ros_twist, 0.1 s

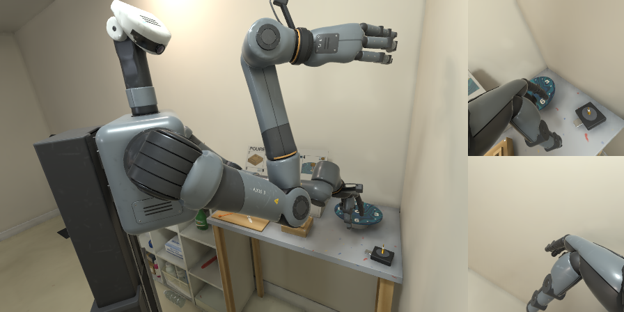R 519 -164 640, 87 47 -16, 47 -88 -4, 96, tips 17 -13 122, 29 106 123, 6 107 125, -18 107 121. L 638 -58 115, 9 -18 -98, -87 -49 1, 51, tips 17 0 123, 28 -92 125, 6 -44 75, -13 -40 67. Base. Camera 105 -595 592, 24 92 -30, 95 -28 -11

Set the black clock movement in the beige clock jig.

right_twist: {linear: {x: 0.000, y: 0.000, z: 0.000}, angular: {x: 0.00, y: 0.00, z: 0.00}}
right_gripper: {position: 0.096}
right_thumb: {thumb_x: 0.000, thumb_y: 0.000, thumb_z: 0.000}
right_index: {index_x: 0.000, index_y: 0.000, index_z: 0.000}
right_middle: {middle_x: 0.000, middle_y: 0.000, middle_z: 0.000}
right_ring: {ring_x: 0.000, ring_y: 0.000, ring_z: 0.000}
left_twist: {linear: {x: 0.036, y: -0.116, z: -0.130}, angular: {x: -1.05, y: -0.39, z: 0.34}}
left_gripper: {position: 0.051}
left_thumb: {thumb_x: 0.000, thumb_y: 0.000, thumb_z: 0.000}
left_index: {index_x: 0.000, index_y: 0.000, index_z: 0.000}
left_middle: {middle_x: 0.000, middle_y: 0.000, middle_z: 0.000}
left_ring: {ring_x: 0.000, ring_y: 0.000, ring_z: 0.000}
cmd_vel: {linear: {x: 0.000, y: 0.000}, angular: {z: 0.00}}
